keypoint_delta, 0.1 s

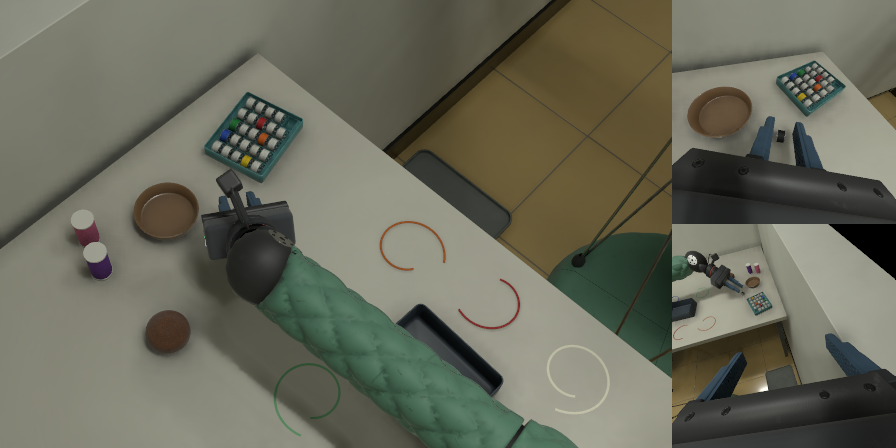R 186 826 1126, -62 64 -45, -64 -8 77, 110. L -75 1087 651, -21 60 77, 97 2 24, 27. Camera 1135, 5 87 50, 100 -5 0

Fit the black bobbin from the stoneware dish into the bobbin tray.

R500500500499501500499500500 L501505497498492504498494502
